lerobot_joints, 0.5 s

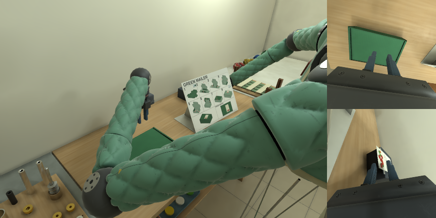R joints 50 72 -96 73 -148 -49 143, 720 -643 80, 72 67 -21, 34 -7 94, 28. L joints 51 27 -63 103 57 -102 52, 715 25 199, 0 0 -100, -21 -98 0, 30. Torso joints 875. Base. Camera 179 661 770, 47 -71 -53, -83 -56 2
{"right_j1.pos": 49.7, "right_j2.pos": 72.4, "right_j3.pos": -96.5, "right_j4.pos": 73.1, "right_j5.pos": -148.2, "right_j6.pos": -49.4, "right_j7.pos": 143.0, "right_grip.pos": 26, "left_j1.pos": 50.5, "left_j2.pos": 27.1, "left_j3.pos": -63.0, "left_j4.pos": 103.5, "left_j5.pos": 57.0, "left_j6.pos": -102.3, "left_j7.pos": 52.3, "left_grip.pos": 27, "t1.pos": 874.6, "forward.pos": 0.0, "left.pos": 0.0, "turn_left.pos": 0.0}

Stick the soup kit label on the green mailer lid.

{"right_j1.pos": 49.7, "right_j2.pos": 72.1, "right_j3.pos": -96.5, "right_j4.pos": 72.7, "right_j5.pos": -148.3, "right_j6.pos": -49.6, "right_j7.pos": 143.2, "right_grip.pos": 0, "left_j1.pos": 50.6, "left_j2.pos": 26.9, "left_j3.pos": -63.0, "left_j4.pos": 103.2, "left_j5.pos": 57.0, "left_j6.pos": -102.3, "left_j7.pos": 52.2, "left_grip.pos": 27, "t1.pos": 874.2, "forward.pos": 0.0, "left.pos": 0.0, "turn_left.pos": 0.0}
